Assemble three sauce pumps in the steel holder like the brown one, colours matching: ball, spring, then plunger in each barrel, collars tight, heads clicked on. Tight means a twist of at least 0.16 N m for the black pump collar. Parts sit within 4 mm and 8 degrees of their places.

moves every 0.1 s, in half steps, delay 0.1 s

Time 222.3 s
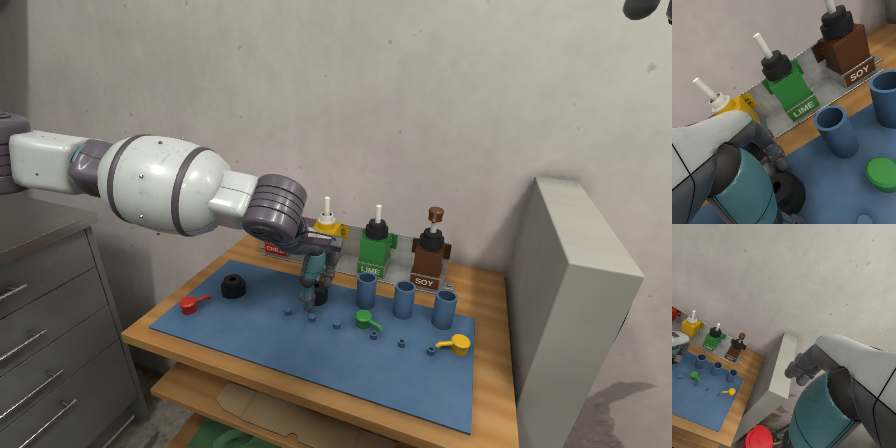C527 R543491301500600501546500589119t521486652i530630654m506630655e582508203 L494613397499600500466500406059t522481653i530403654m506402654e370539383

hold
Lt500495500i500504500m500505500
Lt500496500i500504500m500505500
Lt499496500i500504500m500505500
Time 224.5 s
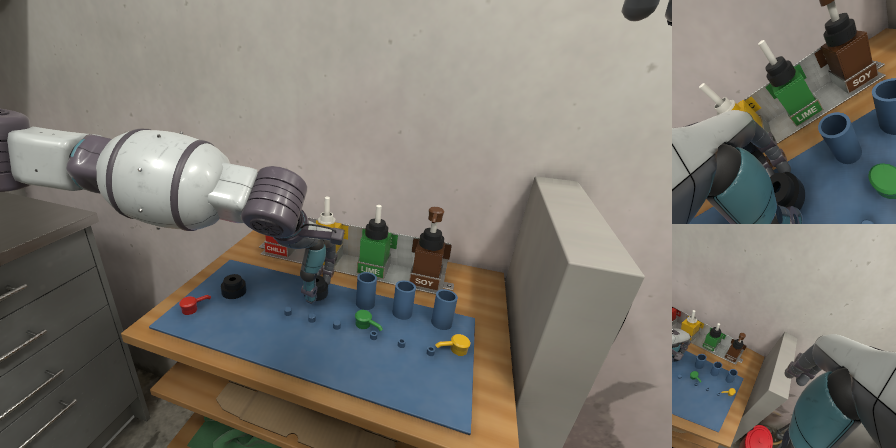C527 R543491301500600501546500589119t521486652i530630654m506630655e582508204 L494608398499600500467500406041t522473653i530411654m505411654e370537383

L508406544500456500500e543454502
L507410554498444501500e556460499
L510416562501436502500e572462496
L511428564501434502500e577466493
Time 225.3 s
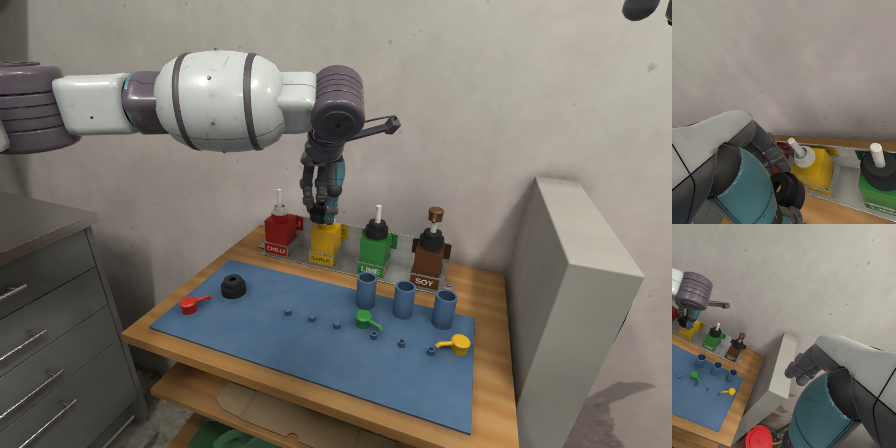C527 R543491301500600500546500589119t521486652i530630654m506630655e582509204 L497576420500600499542499409041t522473653i530411654m505411654e393522382

L509464565502434503500e602440464
L508478563502436503500e607476460
L507502550503452501500
L504524530503472501500
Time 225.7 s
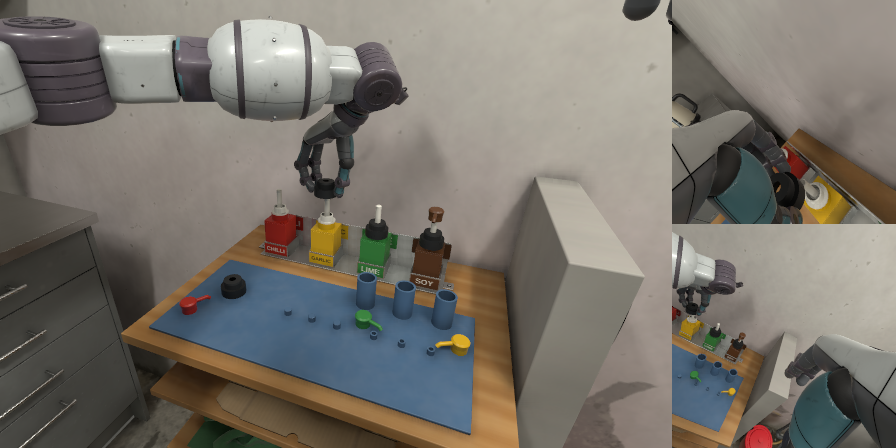C527 R543491301500600501546500589119t521486652i530630654m506630655e582508204 L499568433499600499579500439041t522473653i530411654m505411654e414510375

L499522514503488501500t501475493
L498506504503496501500
hold
hold
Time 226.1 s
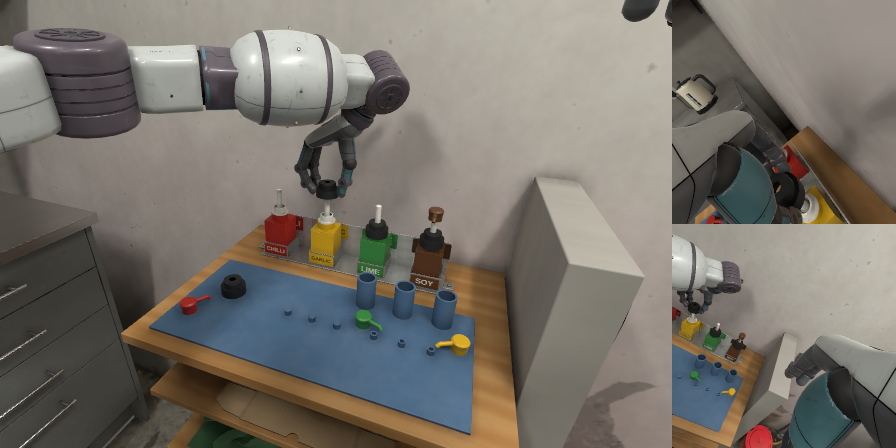C527 R543491302500600500546500589119t521486652i530630654m506630655e582508204 L499571437499600500587500450041t521473653i530411654m505411654e420513372

hold
hold
L501502502
L501502502
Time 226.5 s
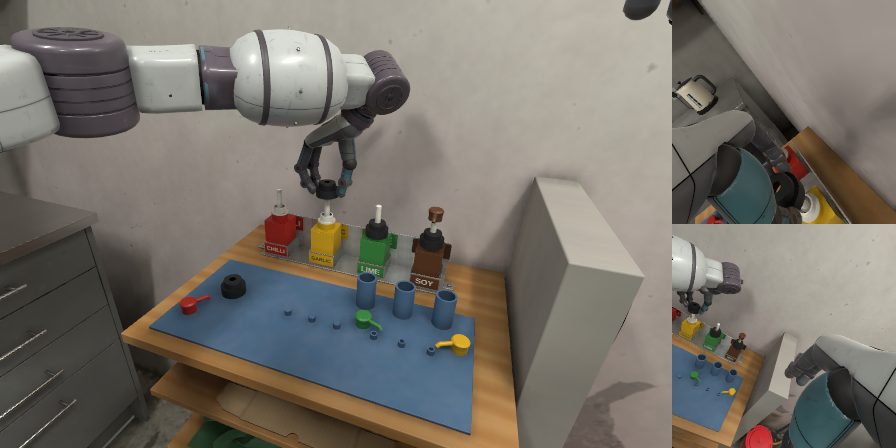C527 R543491301500600501546500589119t521486652i530630654m506630655e582508204 L499571437499600500587501450041t521473653i530411654m505411654e420513372

hold
hold
hold
L501502502
L499504503501500502500
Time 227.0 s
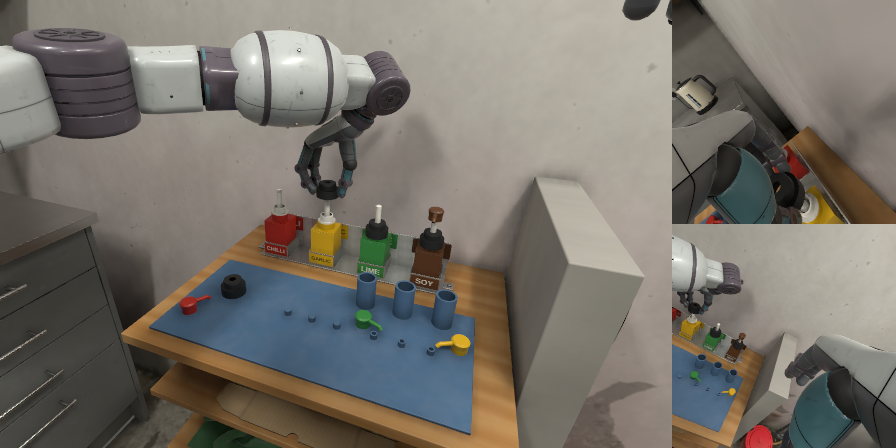C527 R543491301500600501546500589119t521486652i530630654m506630655e582508204 L499571437499600500587501450041t521473653i530411654m505411654e421513372

L501514502
L500526500
L500534500
L498536501
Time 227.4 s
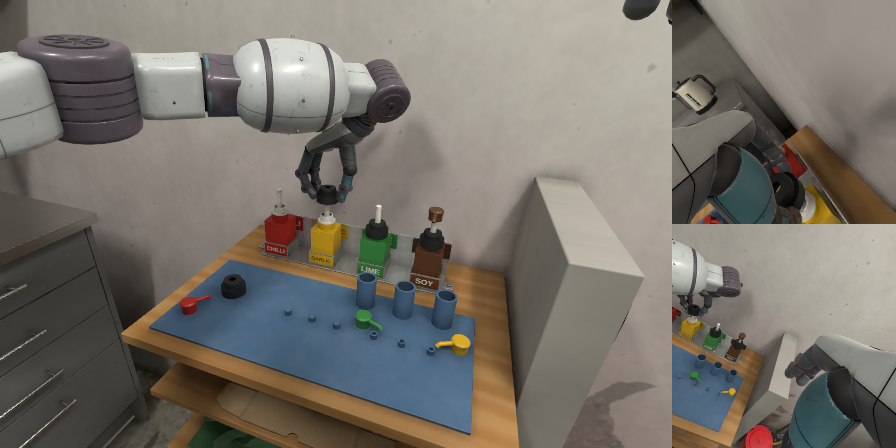C527 R543491301500600501546500589119t521486652i530630654m506630655e582508204 L499575437498600500587502450041t521473653i530411654m505411654e421515372

L500536500
L500532500
L500516500
L500504500
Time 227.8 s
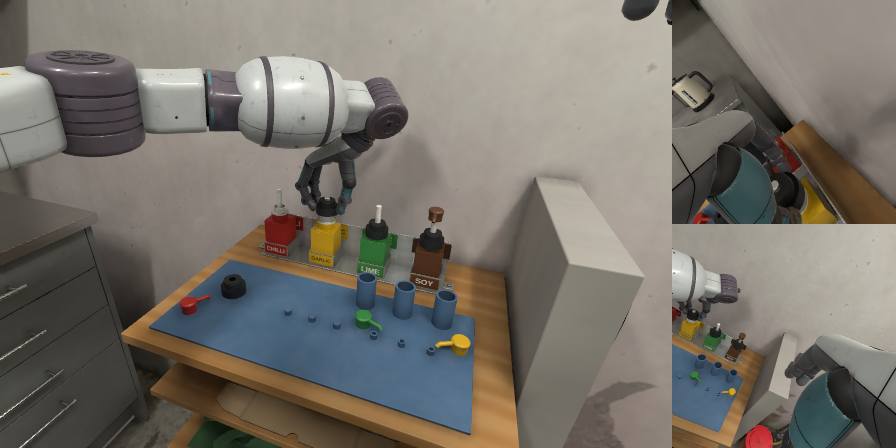C527 R543491301500600501546500589119t521486652i530630654m506630655e582508204 L499582437498600501587502450041t521473653i530411654m505411654e421520372

hold
hold
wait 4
L497498499
hold
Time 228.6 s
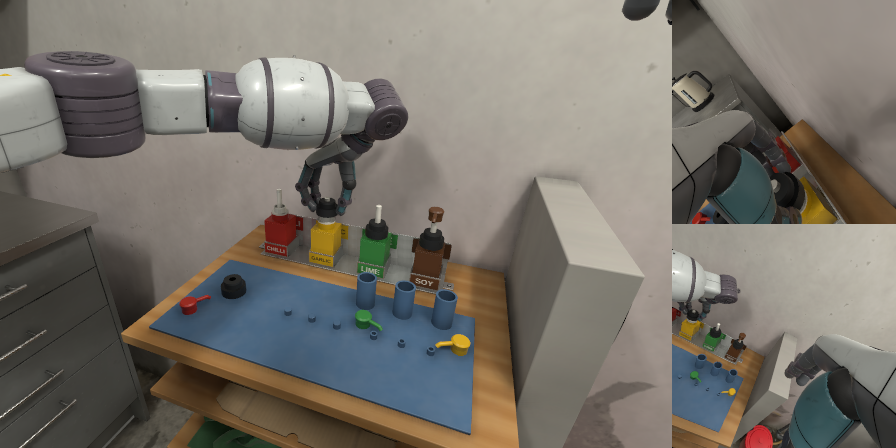C527 R543491301500600501546500589119t521486652i530630654m506630655e582508204 L499582437498600501587502450041t521473653i530411654m505411654e421520373

L500500500
hold
L500506500
L497518502499500498500
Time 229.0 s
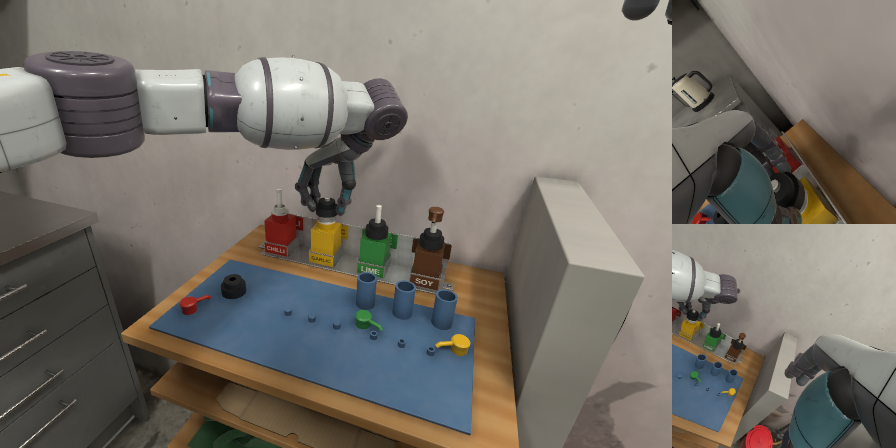C527 R543491301500600501546500589119t521486652i530630654m506630655e582508204 L499582437498600501587502450041t521473653i530411654m505411654e421520373

L497528502
L497530502e498510501
L500522500
hold
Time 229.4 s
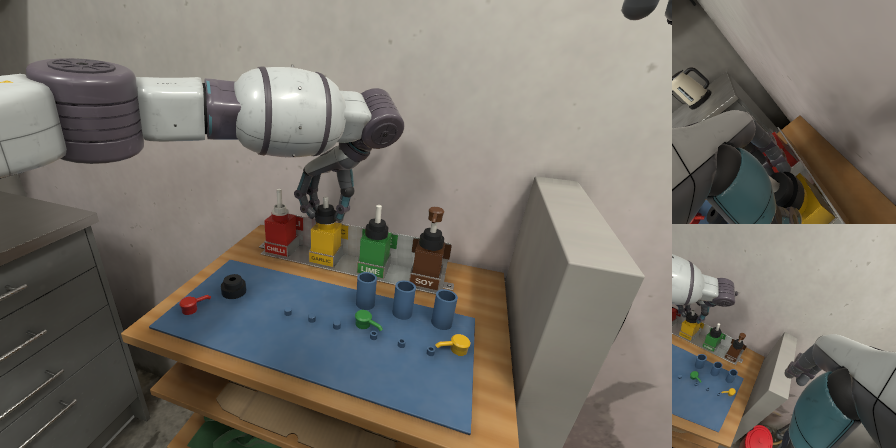C527 R543491301500600501546500589119t521486652i530630654m506630655e582508204 L498587438499600500587501450041t521473653i530411654m505411654e420522373

L500512500498500501500
hold
hold
hold
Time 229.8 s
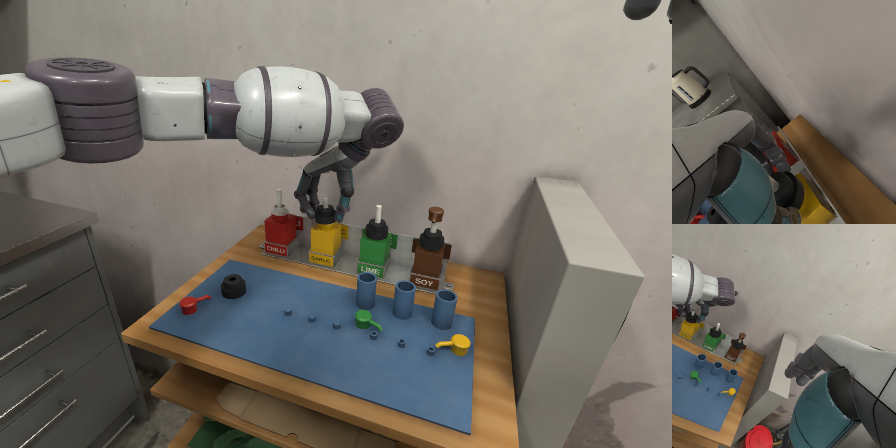C527 R543491301500600501546500589119t521486652i530630654m506630655e582508203 L498587438500600499587500450041t521472652i530411654m505411654e420522373

hold
hold
hold
hold
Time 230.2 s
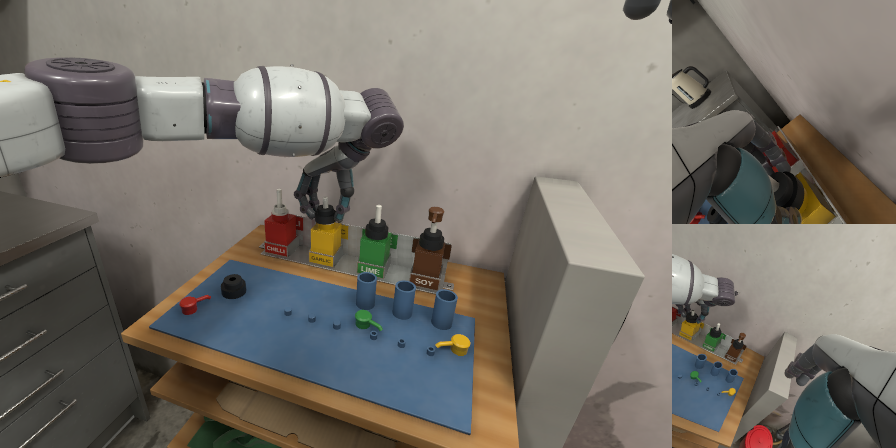C527 R543491301500600501546500589119t521486652i530630654m506630655e582508203 L498587437500600499587500450041t521472652i530411654m505411654e420522373

hold
hold
L501510502500540500500
L501510502500578500500t503476495i499516496m502510497e407478536
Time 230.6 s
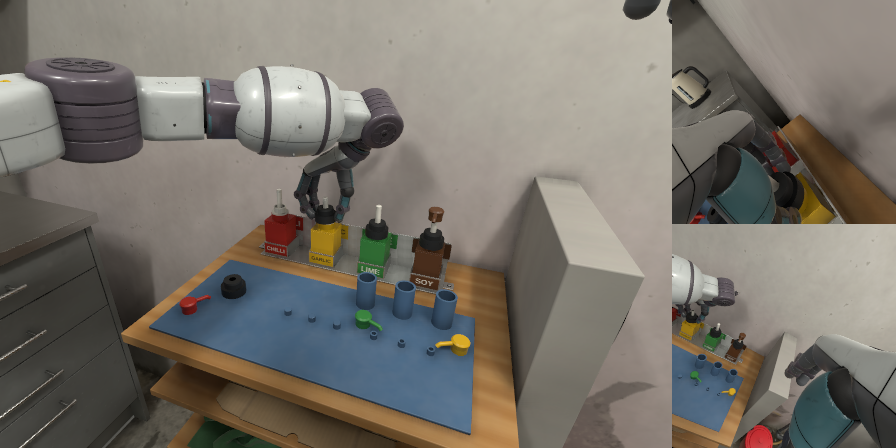C527 R543491301500600501546500589119t521486652i530630654m506630655e582508203 L499587437500600499586500448041t521472652i530411654m505411654e420522373

L497510499500596500500e387474538
L496510498500598500500e386482532
L497502499501598497500e383486527
L499502498501598497500
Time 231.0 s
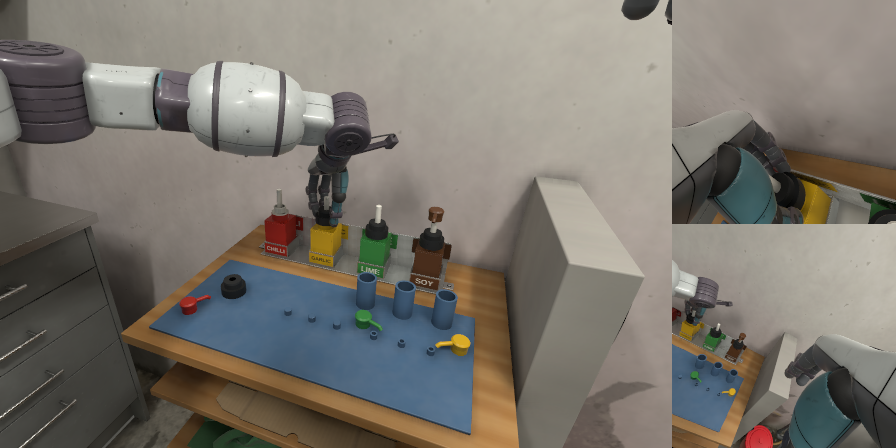C527 R543491301500600501546500589119t521486652i530630654m506630655e582509204 L499588437498600499534500406042t523474653i530411654m506412654e401517380

L497500499499598498500e394498515
L496500500498596497500
L496500500498592497500e415510507
L497500499500588496500e432506504
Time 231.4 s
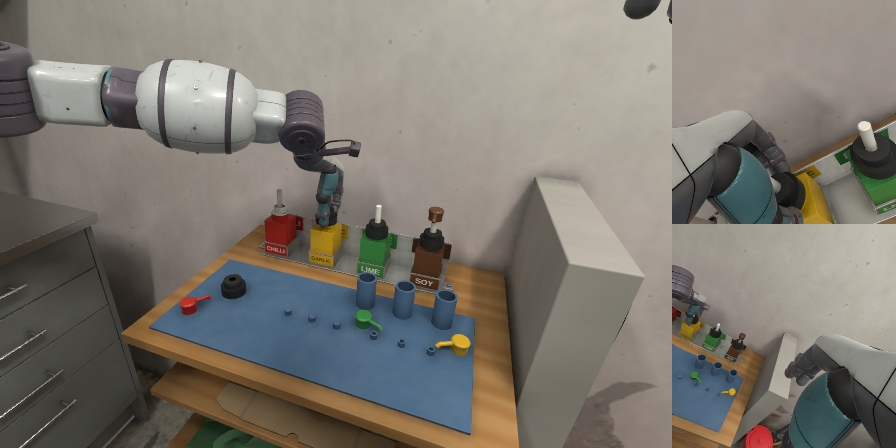C527 R543491301500600501546500589119t521486652i530630654m506630655e582508204 L498588437498600499466499406042t523473653i530411654m507412654e380517383

L498500501500582496500t500474494e449504501
L497498502498574497500
L498498504498568497500
L497500502498566497500
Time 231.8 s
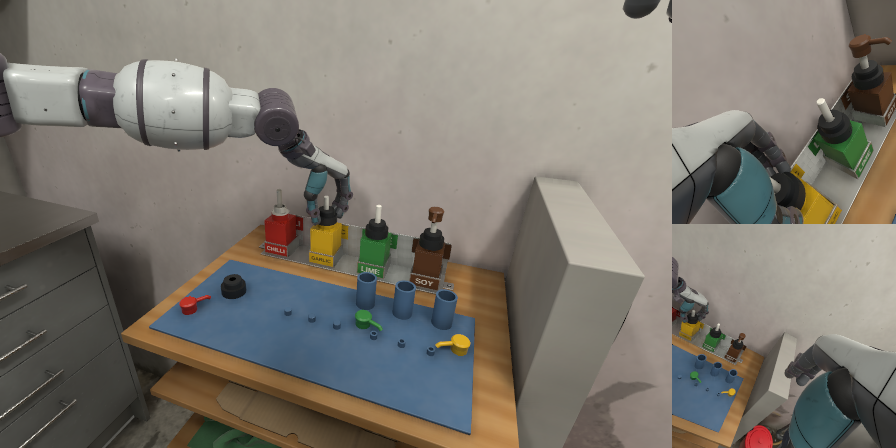C527 R543491301500600501546500589119t521486652i530630654m506630655e582508203 L498588437498600500421499439042t522473653i530411654m507412654e370518384

L497500502499566498500
L499500503499568498500
L501500502499572498500e538578498
L499500503499576498500e561596493
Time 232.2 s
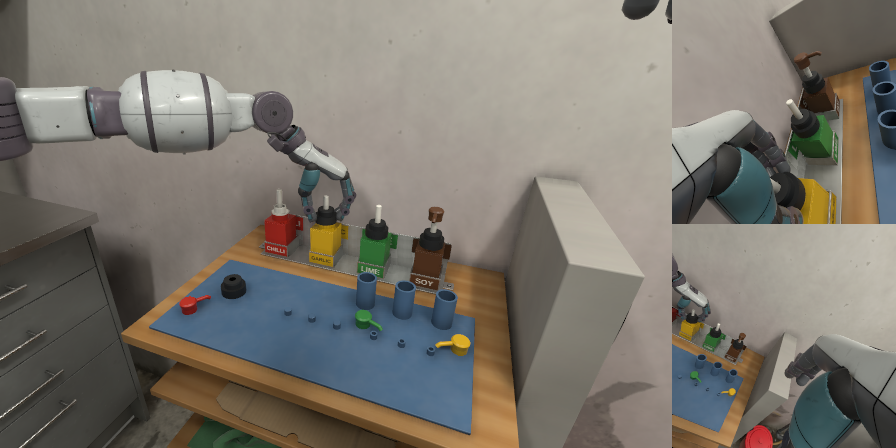C527 R543491301500600501546500589119t521486652i530630654m506630655e582508203 L498588437499600500401499483042t522473653i530411654m507412654e371527384

L497504502498580501500e586576487
L498502501498584501500
L500502500498576501500
L500502500498546501500
